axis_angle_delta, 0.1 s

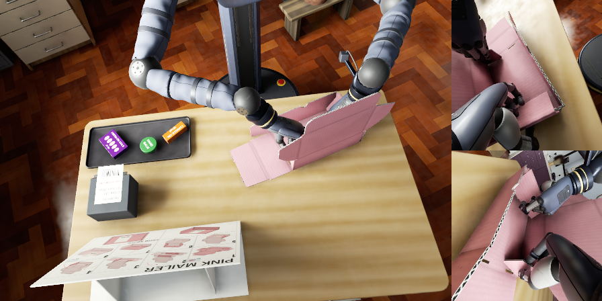R 615 -60 43, 50 -3 -87, 15 99 5, 0, tips 15 35 124, 17 48 125, 6 45 62, -10 43 56, -22 42 51. L 555 129 24, -7 36 -93, -17 91 37, 25, tips 17 -18 107, 18 -72 103, 7 -44 66, -10 -41 58, -22 -41 53. Camera 1003 -280 943, -45 4 -89, 28 95 -10

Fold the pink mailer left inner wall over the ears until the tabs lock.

right position: 0.1 0.0 0.1; rotation: -0.33 0.94 -0.11 0.5; thumb: 0.0 -0.3 -0.1; index: -0.1 0.3 0.0; middle: 0.0 0.0 0.0; ring: -0.1 0.0 0.0; little: 0.1 -0.1 0.1
left position: 0.1 -0.1 -0.3; rotation: 0.74 0.49 0.47 0.7; gripper: 1.1; thumb: 0.0 -0.5 -0.1; index: 0.0 0.2 0.3; middle: 0.0 0.1 0.4; ring: 0.0 0.0 0.4; little: 0.0 0.1 0.3
